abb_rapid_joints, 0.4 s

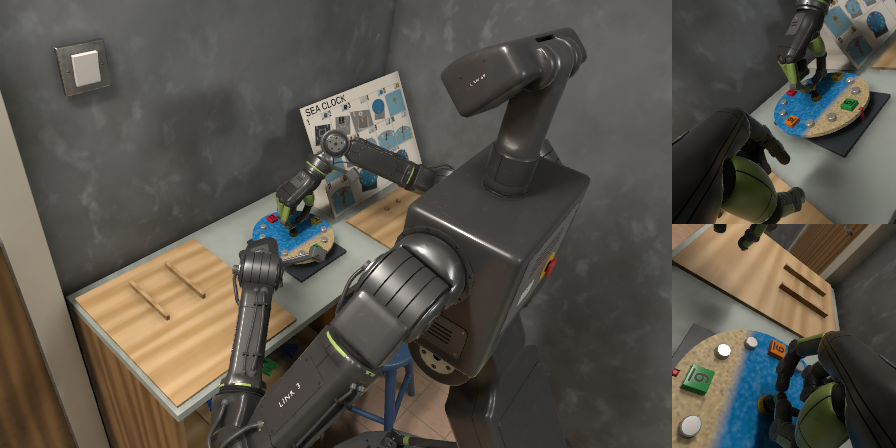R joints 41 28 -36 88 73 -77 -44, 502 -97 64, 1 8 -100, 23 97 8, 0, tips 16 34 106, 24 54 108, 6 44 65, -10 43 58, -22 41 53. L joints 15 43 -32 132 43 -59 24, 387 81 99, 6 -35 -93, -82 52 -25, 15, tips 15 -26 124, 15 -68 125, 6 -43 74, -10 -41 66, -22 -39 60. Torso joints 445. Base. Camera -164 679 864, 45 -65 -61, -77 -63 9
T_ROB_R: MoveAbsJ [41.1,27.6,-36.3,87.7,73.4,-77.0,-43.6], vmax, fine, tool0;
T_ROB_R: g_MoveTo 0.0;
T_ROB_R: Set_thumb [16.0,34.4,106.1];
T_ROB_R: Set_index [23.9,54.5,108.2];
T_ROB_R: Set_middle [6.2,43.9,65.0];
T_ROB_R: Set_ring [-10.3,42.6,58.0];
T_ROB_R: Set_little [-21.7,40.9,52.5];
T_ROB_L: MoveAbsJ [14.7,42.8,-31.8,131.5,43.3,-58.6,24.0], vmax, fine, tool0;
T_ROB_L: g_MoveTo 14.5;
T_ROB_L: Set_thumb [15.3,-26.0,124.4];
T_ROB_L: Set_index [15.2,-68.0,125.5];
T_ROB_L: Set_middle [6.3,-43.1,73.7];
T_ROB_L: Set_ring [-9.5,-40.7,65.9];
T_ROB_L: Set_little [-21.7,-39.1,59.6];
Set_torso [445.2];
Set_base [0.0,0.0,0.0];

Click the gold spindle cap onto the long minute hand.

T_ROB_R: MoveAbsJ [40.4,27.4,-36.5,87.0,73.2,-76.4,-44.4], vmax, fine, tool0;
T_ROB_R: Set_thumb [18.0,43.6,102.0];
T_ROB_R: Set_index [21.0,44.8,102.7];
T_ROB_R: Set_middle [6.2,44.9,63.9];
T_ROB_R: Set_ring [-9.8,43.1,56.0];
T_ROB_R: Set_little [-21.6,41.9,51.3];
T_ROB_L: MoveAbsJ [14.8,42.7,-31.9,131.4,43.4,-58.6,24.0], vmax, fine, tool0;
T_ROB_L: g_MoveTo 14.4;
T_ROB_L: Set_thumb [15.4,-26.0,124.4];
T_ROB_L: Set_index [14.5,-67.4,125.6];
T_ROB_L: Set_middle [6.5,-43.6,73.6];
T_ROB_L: Set_ring [-9.6,-40.8,65.4];
T_ROB_L: Set_little [-21.5,-39.1,59.7];
Set_base [-0.1,-0.1,0.0];
